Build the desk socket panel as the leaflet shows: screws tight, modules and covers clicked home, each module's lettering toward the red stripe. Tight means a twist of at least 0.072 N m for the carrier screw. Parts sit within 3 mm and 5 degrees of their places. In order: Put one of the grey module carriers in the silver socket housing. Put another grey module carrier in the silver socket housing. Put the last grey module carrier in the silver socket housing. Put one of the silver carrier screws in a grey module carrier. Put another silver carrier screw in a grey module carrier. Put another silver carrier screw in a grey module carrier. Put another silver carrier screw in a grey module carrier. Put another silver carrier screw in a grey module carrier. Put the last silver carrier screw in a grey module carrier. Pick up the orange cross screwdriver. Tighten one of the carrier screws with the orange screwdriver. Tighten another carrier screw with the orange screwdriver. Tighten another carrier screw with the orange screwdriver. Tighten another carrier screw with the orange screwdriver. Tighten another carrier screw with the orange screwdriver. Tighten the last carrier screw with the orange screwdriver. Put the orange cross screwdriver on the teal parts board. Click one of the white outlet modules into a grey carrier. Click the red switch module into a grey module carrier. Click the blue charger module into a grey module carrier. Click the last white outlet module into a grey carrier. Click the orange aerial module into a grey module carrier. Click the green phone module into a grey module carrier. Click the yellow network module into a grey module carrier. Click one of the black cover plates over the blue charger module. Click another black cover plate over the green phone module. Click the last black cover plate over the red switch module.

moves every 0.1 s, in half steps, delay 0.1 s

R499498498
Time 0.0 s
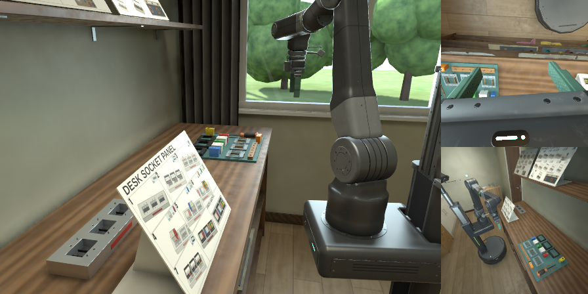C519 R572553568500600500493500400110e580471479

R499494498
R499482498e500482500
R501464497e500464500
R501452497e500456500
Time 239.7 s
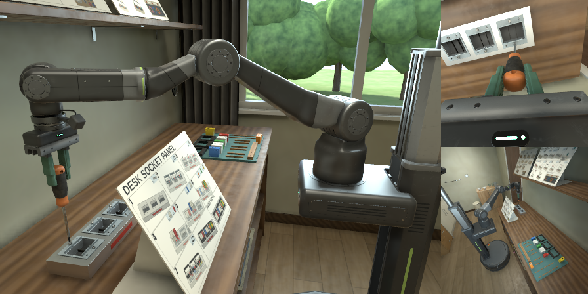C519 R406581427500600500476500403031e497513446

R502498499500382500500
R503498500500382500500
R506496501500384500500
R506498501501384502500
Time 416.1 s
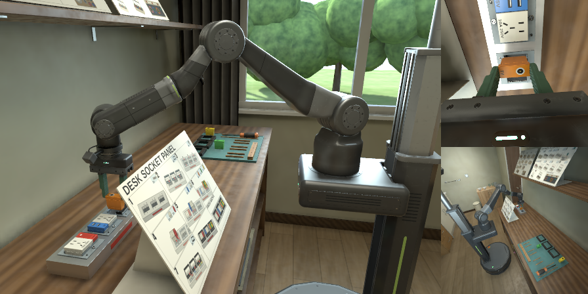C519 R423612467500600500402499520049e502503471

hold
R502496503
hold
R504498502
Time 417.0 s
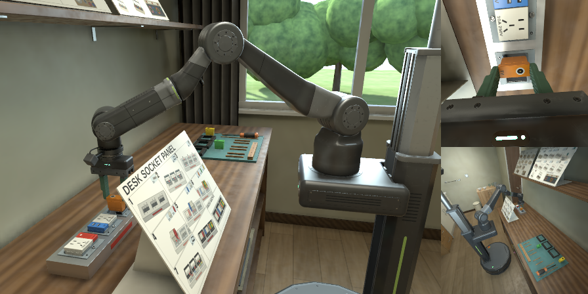C519 R423614468500600500402500520049e501504472

R503530500
R503530500
R503522500
hold
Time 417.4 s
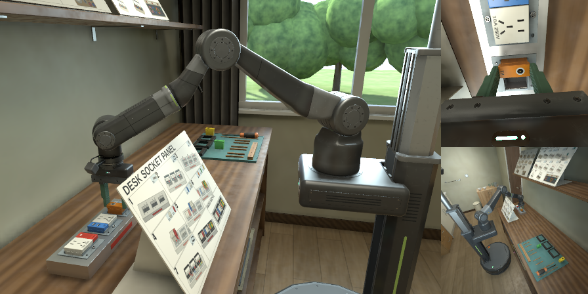C519 R423620468500600499402500520049e499508472

hold
R502522503
R502534503
R502530503
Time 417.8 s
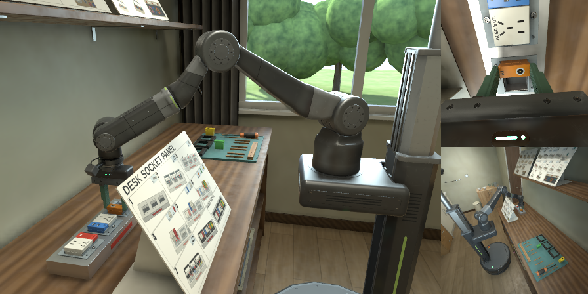C519 R423622468500600499402500520049e498509472

R504524502
R504516502
R504506502
R504498502
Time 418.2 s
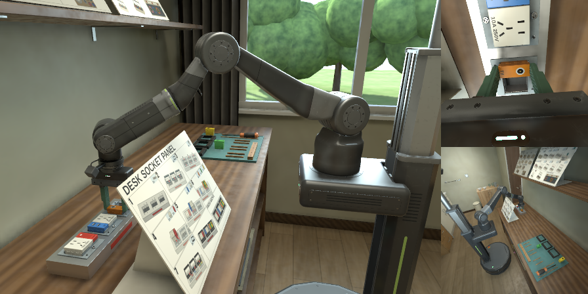C519 R423622468500600499402500520049e498510471

R502492503
R502490503
hold
hold
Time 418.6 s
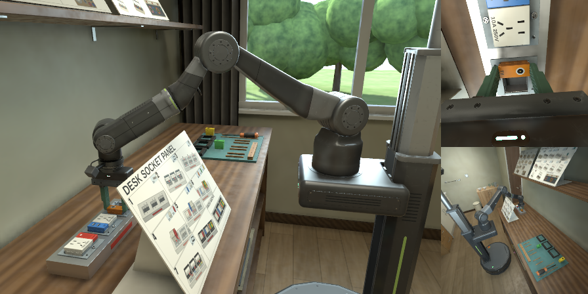C519 R423622468500600499402500520049e499509472

R502490503500500500510
hold
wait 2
R504492502
hold
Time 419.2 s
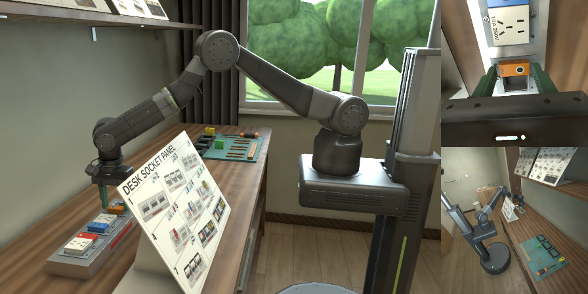C519 R423621468499600499402500520059e499508472

hold
hold
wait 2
R501486502500500500503
R504474509
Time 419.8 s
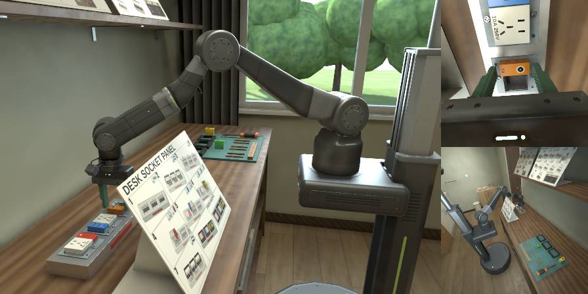C519 R423621468500600499402500520059e499508472

R522466546
R541468587
R550480615
R555494624
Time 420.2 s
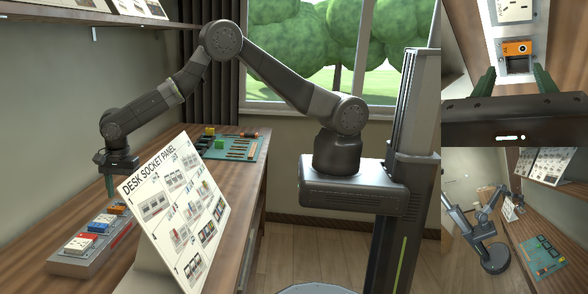C519 R427615478500600499402500520062e502500477

R556500626
R557500625
R559502626
R557502628
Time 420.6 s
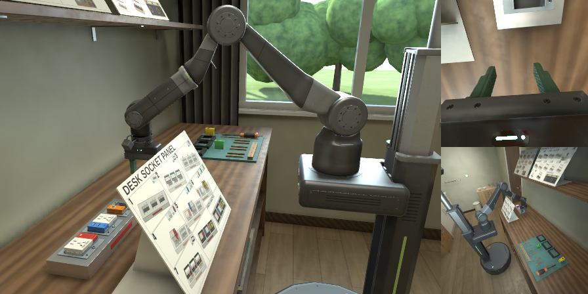C519 R439615505500600499402500520062e505492492

R556502626
R556500626
R559500626
R557502625503502500500
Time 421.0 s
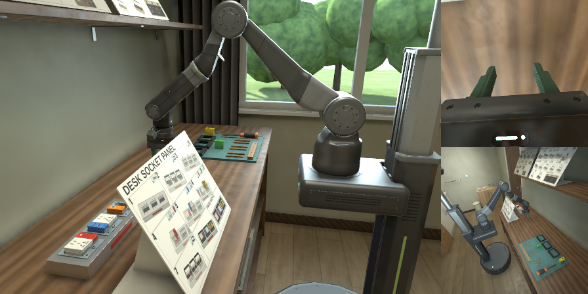C519 R451615533500600499402500520062e509488509

R557502625
R557500625
R556500626
R555502624
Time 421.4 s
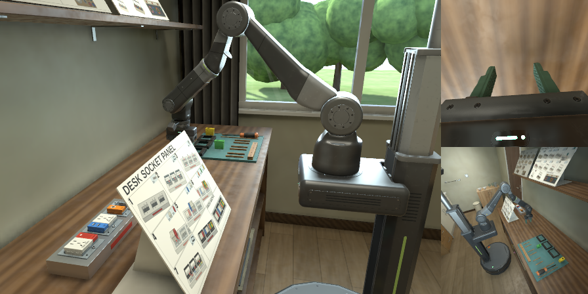C519 R464616561499600499402499521062e514487526

R556502623
R556502623
R556500623
R557500625
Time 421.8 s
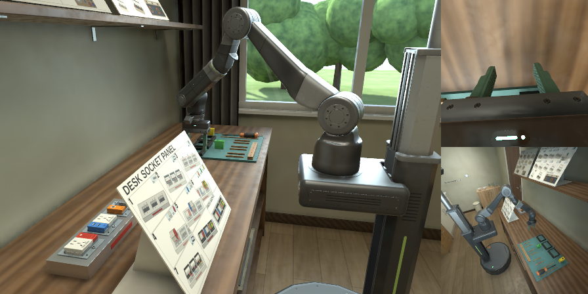C519 R476617589499600499402499520062e520490543

R557502625
R556502623
R555500622
R553500616
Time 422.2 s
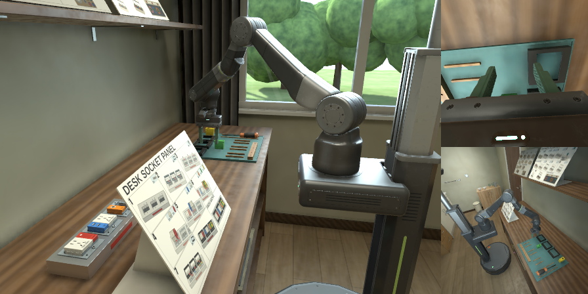C519 R490617620499600499402500521062e529499563

R542500591
R530500563
R518498537
R511498522
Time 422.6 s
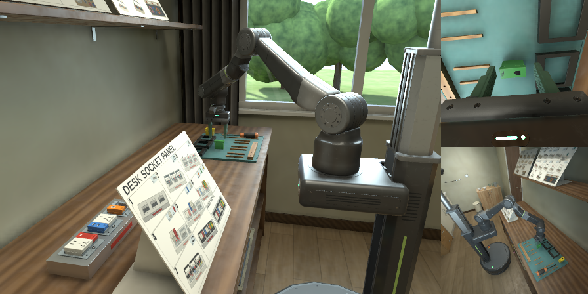C519 R498618638499600499402500521062e532505571

R507498510
hold
hold
hold
hold
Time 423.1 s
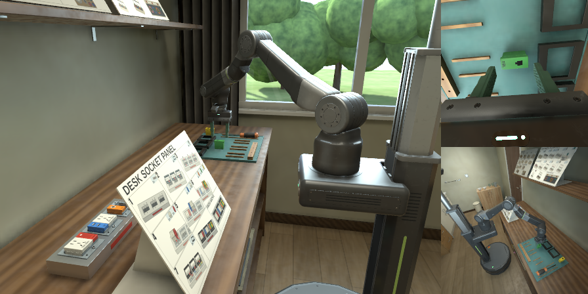C519 R499618641500600500402500521062e533506572

R500498497
R499498496
R500498493
hold
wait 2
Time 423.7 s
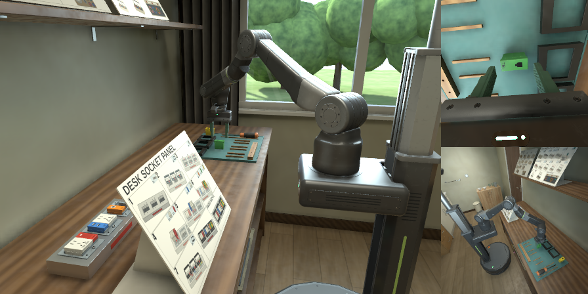C519 R499618640500600500402500521062e533506572

R502512499
R502526499502500499500
R502528499
R500522497
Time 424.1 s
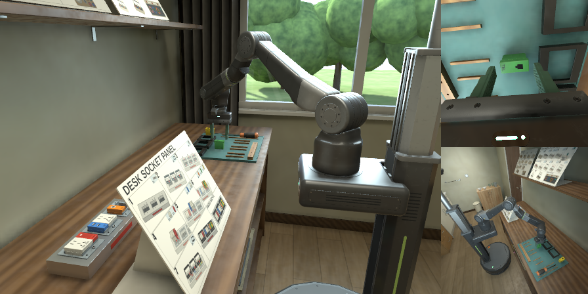C519 R499621640500600500402500521062e532508572

R502512496
hold
hold
hold
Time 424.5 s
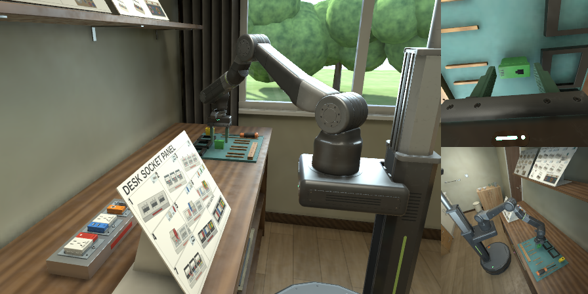C519 R499624640500600500402500521062e532510573

hold
hold
R503496500
hold
R502498499
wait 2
R500498497500498500460
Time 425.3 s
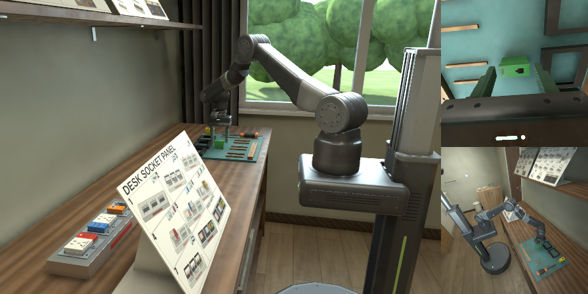C519 R499624640500600500402500521062e532510573

R502498499500498500460
R502498499500500500460
hold
R500498497500500500460
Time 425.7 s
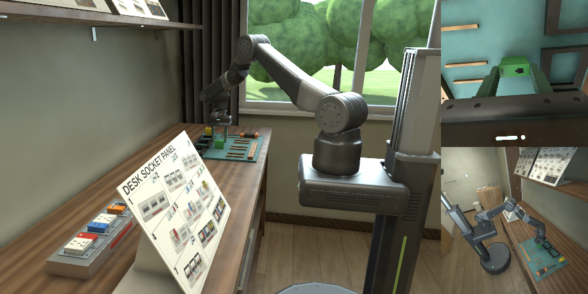C519 R499624640500600500402500520049e532510573

R500498497500500500490
R502470496500500500490
R502422496500500500490
R492402473
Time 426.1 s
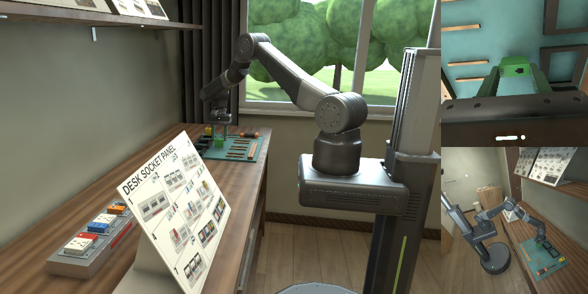C519 R499617640500600500402500520049e533505571

R472422431
R455456398500500500500
R448480382
R448494376
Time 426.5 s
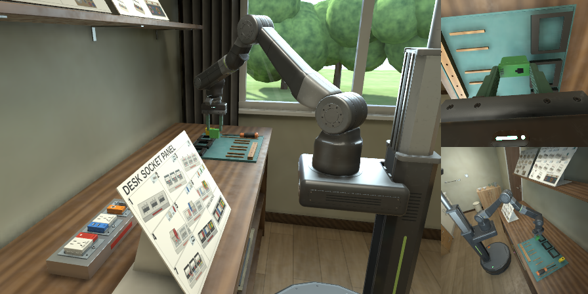C519 R492606624500600501402500520049e532494562

R447498374
R445500376
R447500374
R448498376
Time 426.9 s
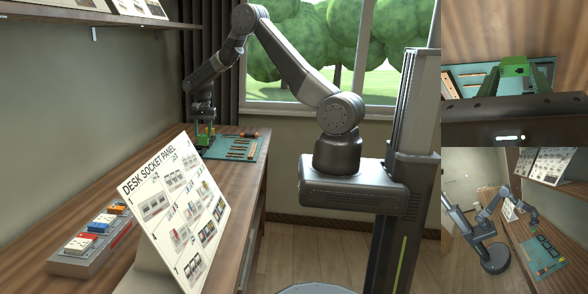C519 R479606597500600501402500520049e526486546

R448498376
R445498376
R445498376
R447498377
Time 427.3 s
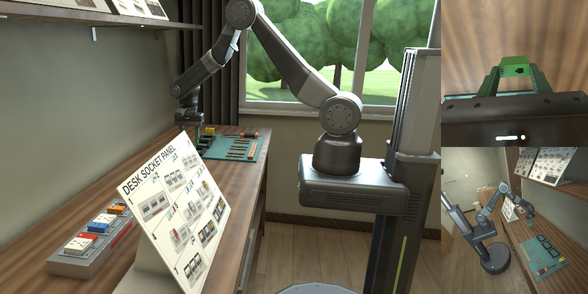C519 R467606570500600501402500520049e521482531

R447498377
R447498377
R447498377
R447498377
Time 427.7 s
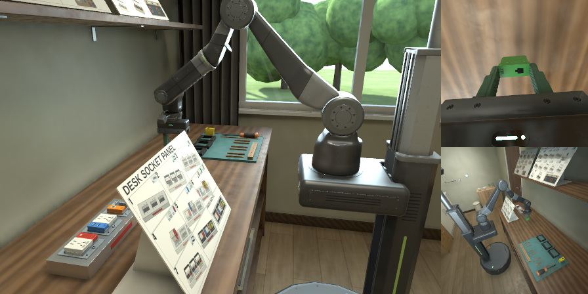C519 R454606539500600501402500520049e514482511

R448498376
R448500376
R447500377
R445498378
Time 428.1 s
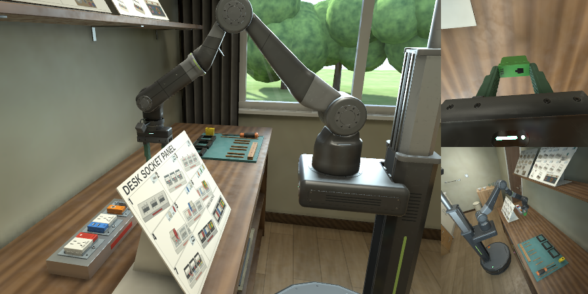C519 R443606515500600501402500520049e511485500

R448498379
R448498379
R448502379
R454510394
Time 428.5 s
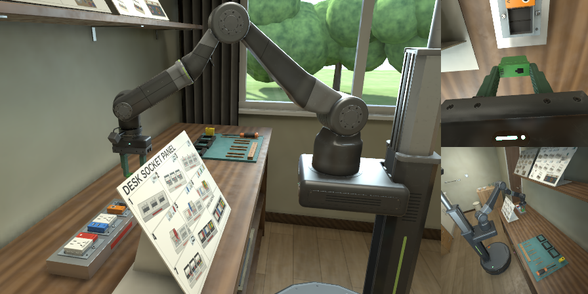C519 R431606488500600501402500520049e506491485

R466520423
R482520456
hold
R502500499
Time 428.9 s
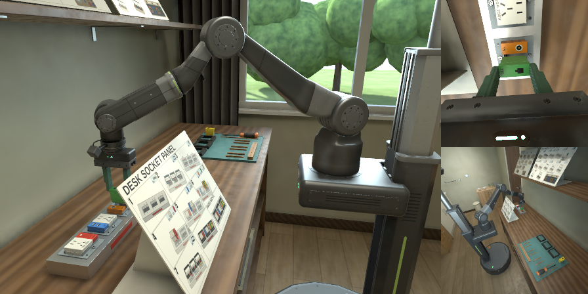C519 R424610473500600501402500520049e502500475

hold
hold
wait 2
R504498505
hold
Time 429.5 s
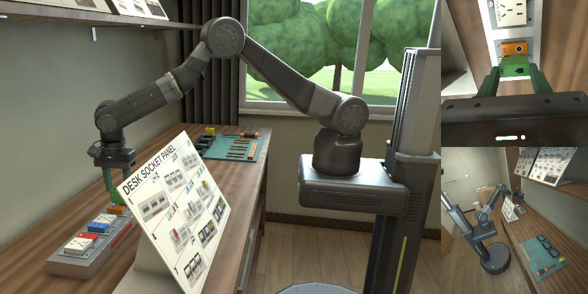C519 R424610473500600500402500520049e502500475

hold
R501498502
hold
R501500502
R501510504
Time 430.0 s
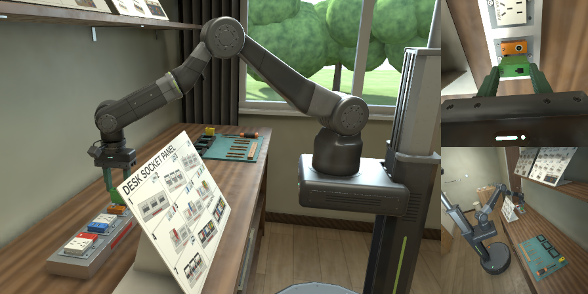C519 R424610474500600500402500520049e502500475

R501522504
R501526502
R500526500
R503526500
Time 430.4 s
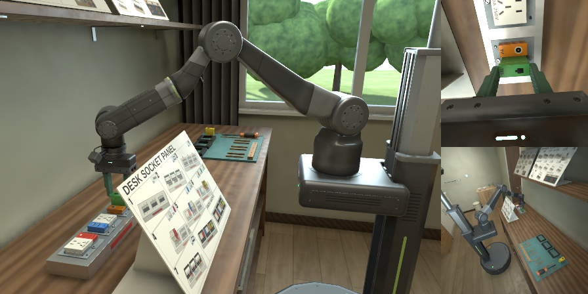C519 R424616474500600500402500520049e500504475

R501526502
R501526502
R501526502
R501524502
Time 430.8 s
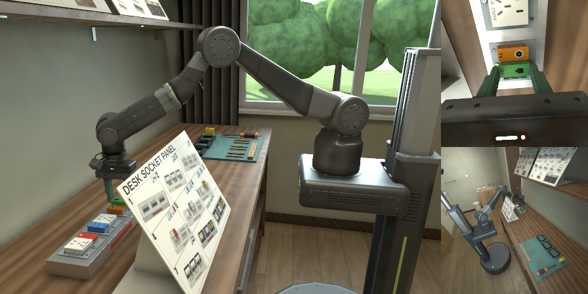C519 R424619474500600500402500520049e499506475

hold
hold
R502522503
R501532502
R501532502
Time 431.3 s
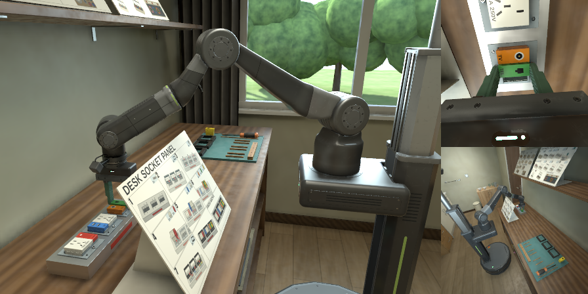C519 R424622474500600500402500520049e498508474

R502524503
R502514503
R502504503
R502496503
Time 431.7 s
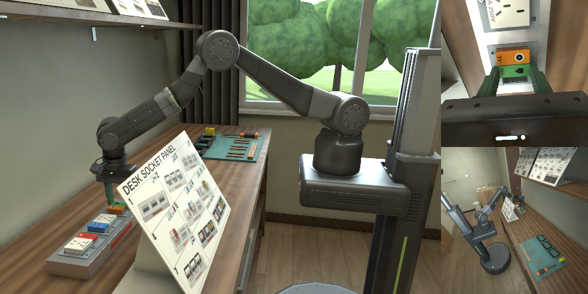C519 R424622474500600500402500520049e498508474

R502490503
hold
hold
R502490503500500500510
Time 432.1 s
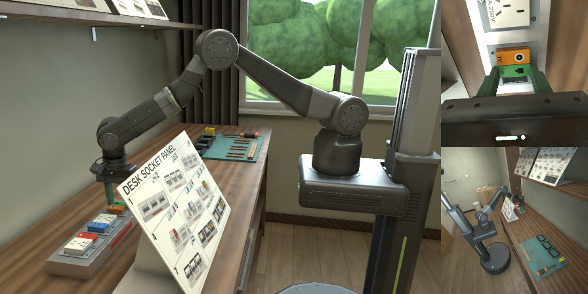C519 R424622474500600500402500520049e499507474

hold
hold
hold
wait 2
R500498500
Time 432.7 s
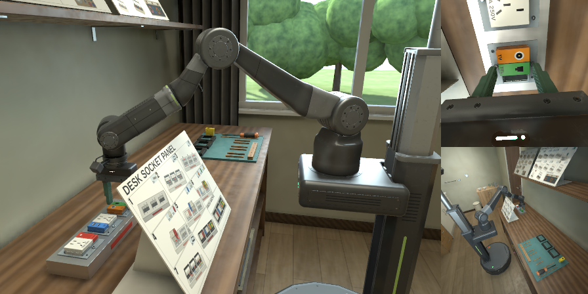C519 R424621474500600500402500520059e499507475

hold
hold
hold
R503478500500500500503
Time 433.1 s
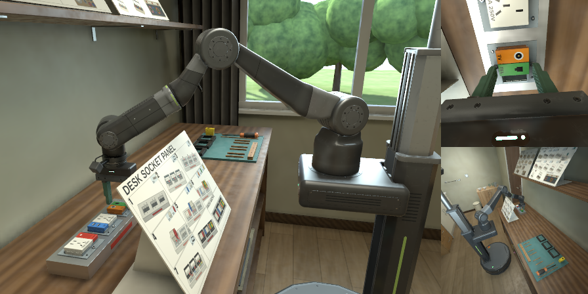C519 R424621474500600500402500520059e499507475

R503462500
R504470502
R502490503
hold
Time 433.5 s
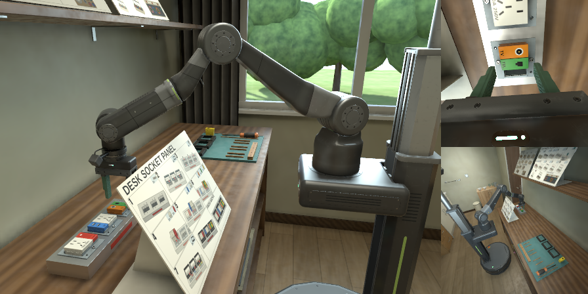C519 R424616474500600500402500520062e500504475

hold
hold
R503498500
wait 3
B500492500
B500479500
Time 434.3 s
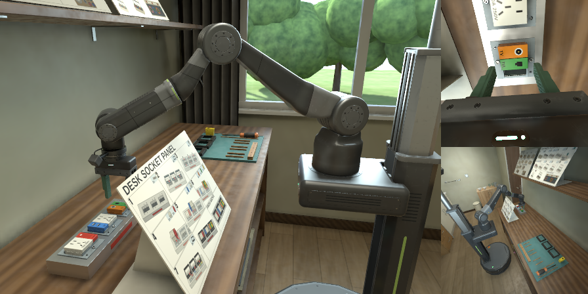C519 R424616474500600500402500520062e500504475

B500465500
R503496508498500501500 B500453500
B499445500
B499442500
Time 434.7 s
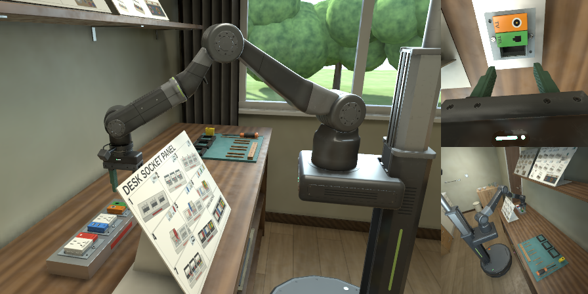C519 R428616491500600500402500520062e505504495

B500443500
R500500497 B500448500
B500456499
B500468499
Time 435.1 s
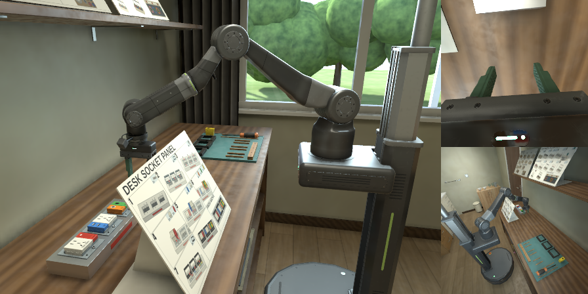C519 R432616512500600500402500520062e508504513

B500482500
hold
hold
hold
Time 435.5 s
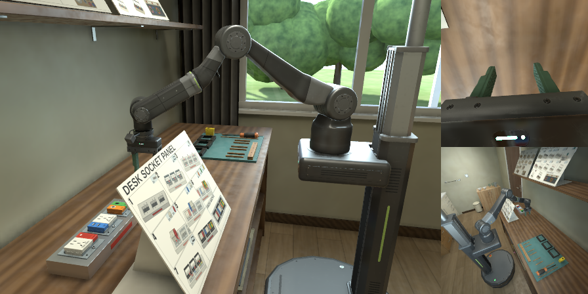C519 R434616521500600500402500520062e510504522

hold
hold
hold
hold
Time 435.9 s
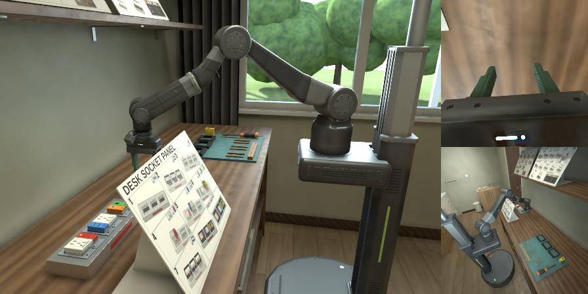C519 R434616521500600500402500520062e510504522

R505498514
R511498532
R519498561
R528498589
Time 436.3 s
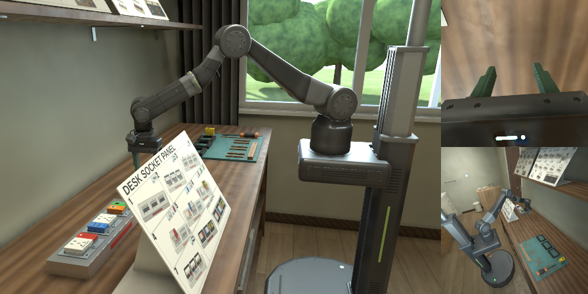C519 R435616524500600500402500520062e511503523

R535500612
R536500623
R540500628
R540498628
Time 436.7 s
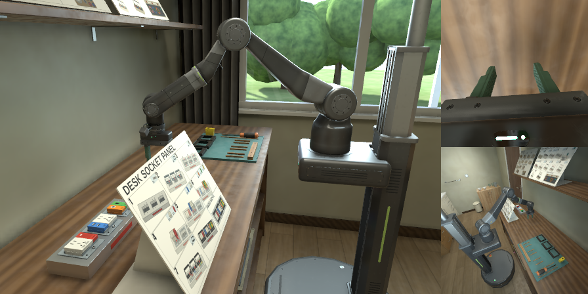C519 R442616547500600500402500520062e512498536

R540500628
R537500628
R537500628
R539500626
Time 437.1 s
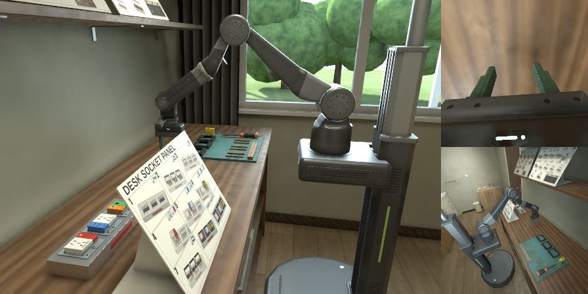C519 R450617575500600500402500520062e514495552

R539500626
R539500626
R539500626502502499500
R539498626
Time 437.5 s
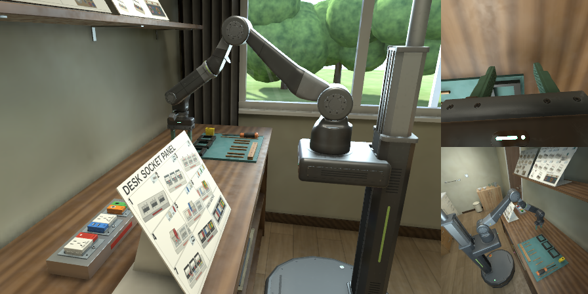C519 R458617603500600499402500520062e517495569

R539500626
R537500625
R537500625
R539500624
